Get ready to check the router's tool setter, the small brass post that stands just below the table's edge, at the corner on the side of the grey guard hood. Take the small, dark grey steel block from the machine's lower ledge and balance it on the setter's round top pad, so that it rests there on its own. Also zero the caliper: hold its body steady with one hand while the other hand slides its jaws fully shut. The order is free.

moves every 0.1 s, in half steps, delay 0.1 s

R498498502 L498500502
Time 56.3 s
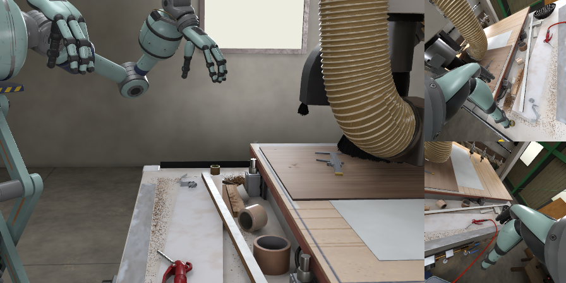C513 R432513465499600499575500434096t515488623i521606624m504606625r487607622e361473418 L490529570499600500425500566096t515512623i521394624m504394625r487393622e432538629

L498498502m500502500
Li498500500m500519499r500511501
Li496500500m500544485r500542494
R496500502 Li495500500m502555462r502563467
Lm502540457r503550448
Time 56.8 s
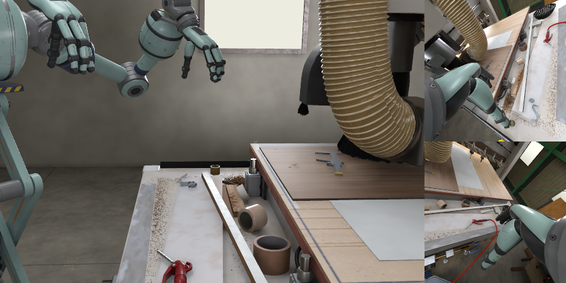C513 R432513465499600499575500434096t515488623i521606624m504606625r487607622e362473418 L490529570499600500425500566085t515512623i518395624m504429617r487424620e432538629

Li498500500m502517470r502522456
Lr501502478
Lm500501494r500500492
Li499500500m500500495
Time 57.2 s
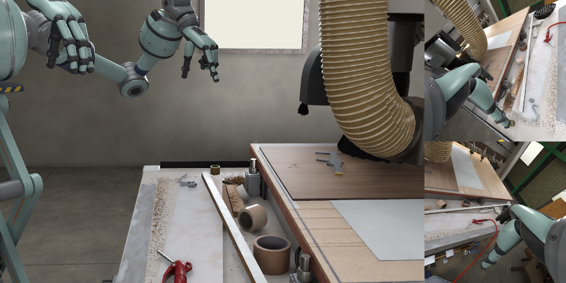C513 R432513465499600499575500434096t515488623i521606624m504606625r487607622e361473418 L490529570499600500425500566072t515512623i515395624m506457579r490460569e432538629

L510496508498494500500t500497501i500504501r500500498
L532492521498486500500t500493502i500507502
L555488531496478500500t500490501i500509501
L573486540496470500500t500489500i500510500
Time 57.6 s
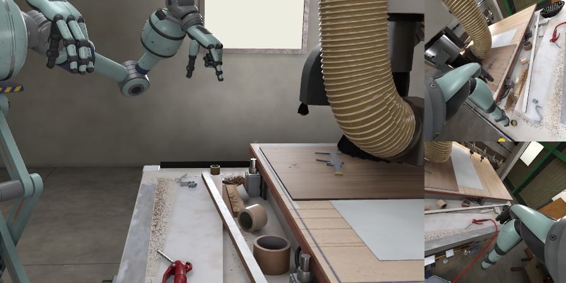C513 R432513465499600499575500434096t515488623i521606624m504606625r487607622e361473418 L495528572499600499421500561064t515508624i515400625m506457574r490460566e432537629

L581486546496466498500t500492500i500504500
L583484546496464498500t500493501i500508501m500500499r500500499
L583484546494464498500t500499500i500502500m501500500r500500501
L583484546494464498500t500499500i500501500m501500500r500500501
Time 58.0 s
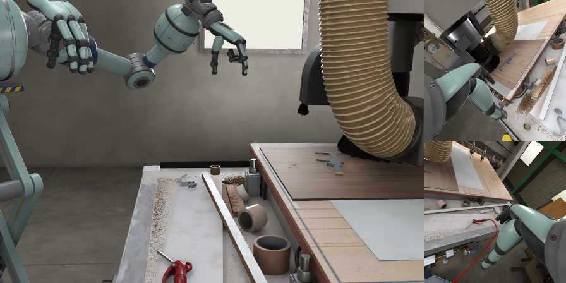C513 R432513465499600499575500434096t515488623i521606624m504606625r487607622e361473418 L513526581500600495408501539048t515497625i515410626m506456574r490460566e436531629

L583484548496464498500t500489500i500509500m500500499r500500499
L583484548496464498500t500501500i500501500m499500500r500500499
L581484546496466498500t500500499i500501500
L577484544496466498500t500504499i500495499m500500501r500500501
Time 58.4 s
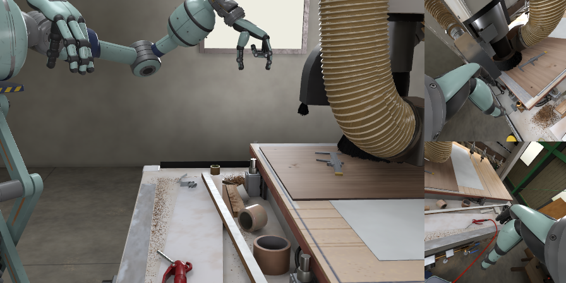C513 R432513465499600499575500434096t515488623i521606624m504606625r487607622e361473418 L534523592501600492401502511045t515494625i515413626m506457574r490460565e443518628

L563486536496472496500
L545490527496478496500
L526494519498486498500
hold
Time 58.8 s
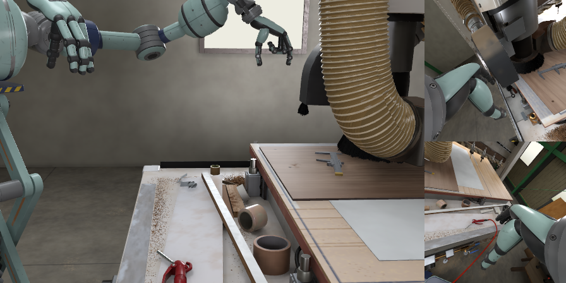C513 R432513465499600499575500434096t515488623i521606624m504606625r487607622e361473418 L545521598503599490400503494047t515495624i515411625m506456574r490460566e446507627

hold
hold
hold
hold
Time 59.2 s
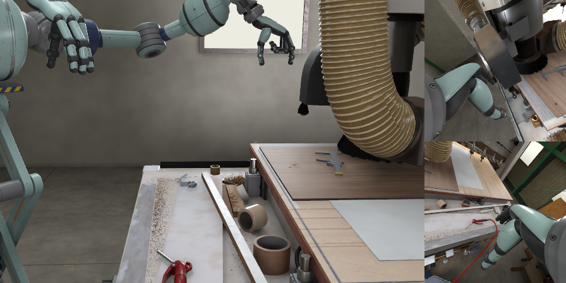C513 R432513465499600499575500434096t515488623i521606624m504606625r487607622e361473418 L545521598504599490400503494047t515495624i515411625m506456574r490460566e446507627

hold
L492496504
L490496504
hold
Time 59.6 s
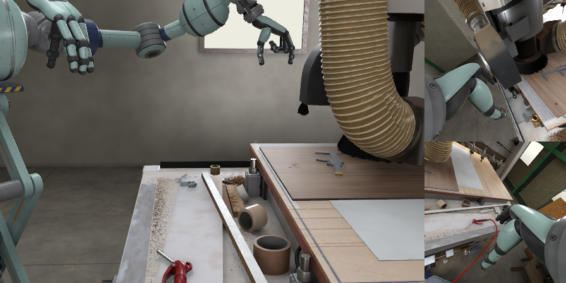C513 R432513465499600499575500434096t515488623i521606624m504606625r487607622e361473418 L545520598504599490400503494047t515495624i515411625m506456574r490460566e446507627

hold
hold
R498500502 L494502500
R498508502e502522496 L494510502e504478498
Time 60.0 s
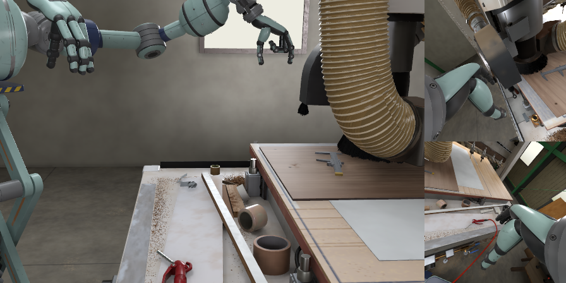C513 R432514465499600499575500434096t515488623i521606624m504606625r487607622e361473418 L545520598504599490400503494047t515495624i515411625m506456574r490460566e446507627

R498522504e502534496 L494522502e504490498
R498532504e500544498 L494534500e504504498
R498540502e500552498 L494540500e506512496
R498548502e500558496 L494550502e506520496
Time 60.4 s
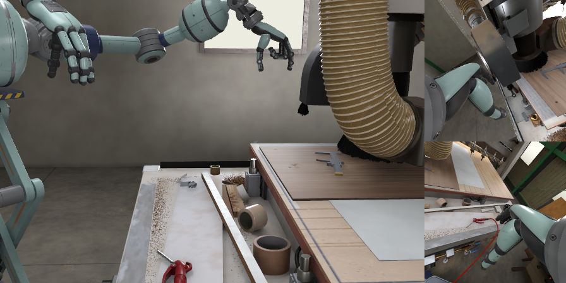C513 R432521465499600499575500434096t515488623i521606624m504606625r487607622e362480418 L545528598504599490400503494047t515495624i515411625m506456574r490460566e445514628

R498552502e502560496 L494552502e504524496
R498546502e502556496 L494546502e506520496
R498540502e502552496 L494540502e506514496
R498536502e502548496 L494536502e506508496
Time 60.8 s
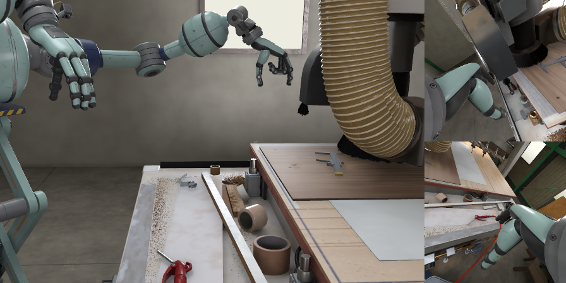C513 R432530465499600499575500434096t515488623i521606624m504606625r487607622e362488418 L545537598504599490400503494047t515495624i515411625m506456574r490460566e445522628

R496530504e500544498 L494530500e506504496
R498536504e500548498 L494536500e506510496
R498542502e500554496 L494544502e506518496
R498540502e500552496 L496540502e506516496
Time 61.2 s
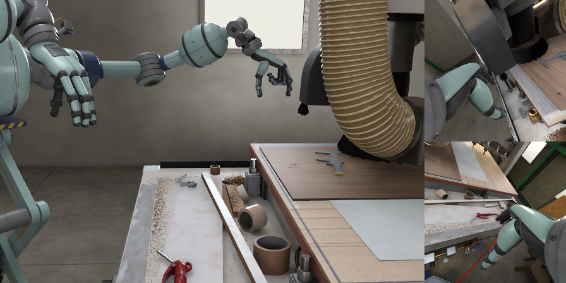C513 R432540465499600499575500434096t515488623i521606624m504606625r487607622e362499418 L545547598504599490400503494047t515495624i515411625m506456574r490460566e445532628

R498542502e500552496 L496540502e506516496
R498542502e502554496 L494540502e506516496
R498536502e502552496 L494538502e506514496
R498534502e500548498 L494536500e506512496
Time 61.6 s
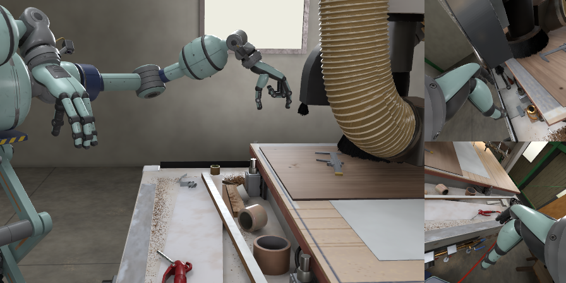C513 R432548465499600499575500434096t515488623i521606624m504606625r487607622e362506418 L545554598504599490400503494047t515495624i515411625m506456574r490460566e445539628

R498540502e500552496 L494540500e506516496
R498542502e500552496 L494540502e506516496
R498540502e502552496 L496540502e504516498
R498536502e500548498 L496536502e506512496
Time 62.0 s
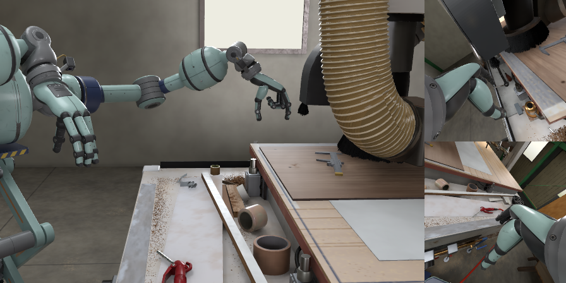C513 R432557465499600499575500434096t515488623i521606624m504606625r487607622e362517418 L545564598504599490400503494047t515495624i515411625m506456574r490460566e446550628

R498532504e500546498 L494532502e506512496
R498524502e500542498 L494524502e506506496
R498514502e500530498 L496514500
R496504502
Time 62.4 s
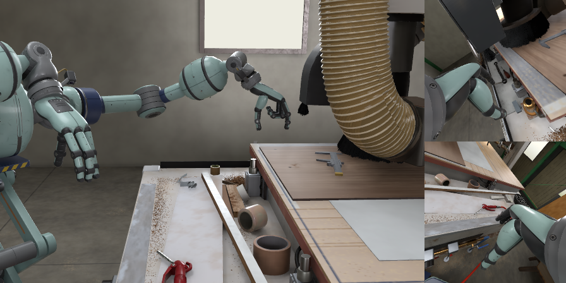C513 R432563465499600499575500434096t515488623i521606624m504606625r487607622e361523418 L545570598504599490400503494047t515495624i515411625m506456574r490460566e446556627

hold
hold
hold
hold
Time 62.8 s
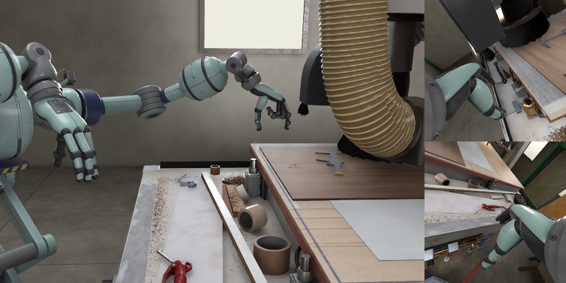C513 R431563465499600499575500434096t515488623i521606624m504606625r487607622e361523418 L545570598504599490400503494047t515495624i515411625m506456574r490460566e446555627

L494520498
L494542494
L494558492
L494564490
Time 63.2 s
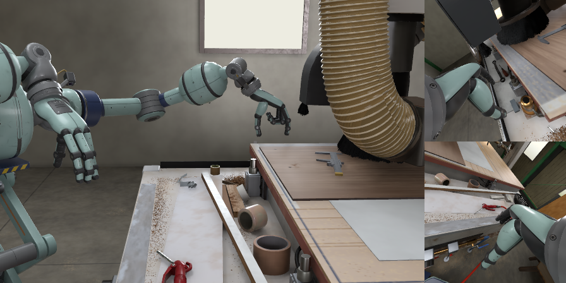C513 R432563465499600499575500434096t515488623i521606624m504606625r487607622e361523418 L545577597504599490400503494047t515495624i515411625m506456574r490460566e445560628

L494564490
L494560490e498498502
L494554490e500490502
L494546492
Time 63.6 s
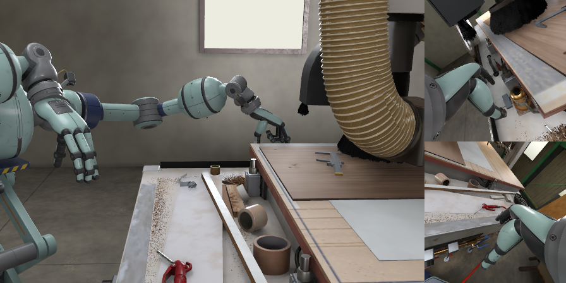C513 R432563465499600499575500434096t515488623i521606624m504606625r487607622e361523418 L545589595504599490400503494047t515495624i515411625m506456574r490460566e444565628

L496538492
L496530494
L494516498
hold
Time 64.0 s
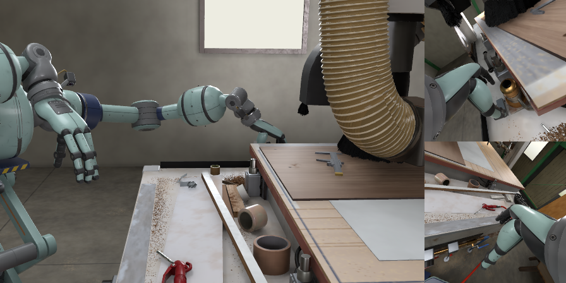C513 R432563465499600499575500434096t515488623i521606624m504606625r487607622e361523418 L545597593504599490400503494047t515495624i515411625m506456574r490460566e442567629

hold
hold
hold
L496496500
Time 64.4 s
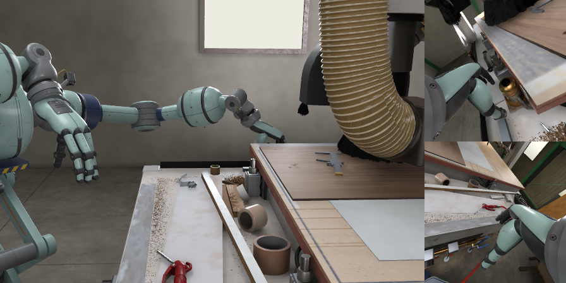C513 R432563465499600499575500434096t515488623i521606624m504606625r487607622e361523418 L545597593504599490400503494047t515495624i515411625m506456574r490460566e442567629

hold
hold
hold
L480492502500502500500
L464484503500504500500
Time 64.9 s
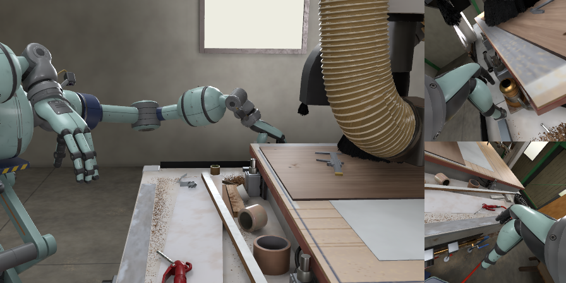C513 R432563465499600499575500434096t515488623i521606624m504606625r487607622e361523418 L545597593504599490400503494047t515495624i515411625m506456574r490460566e442567629

L452488507500504500500
L446494509
L444500511
L448502509
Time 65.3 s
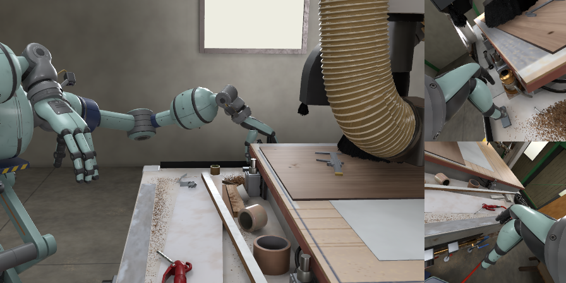C513 R431563465499600499575500434096t515488623i521606624m504606625r487607622e361523418 L535595595504599490400504496047t515495624i515411625m506456574r490460566e436579631

L460510507
L474514505
L486510504
hold
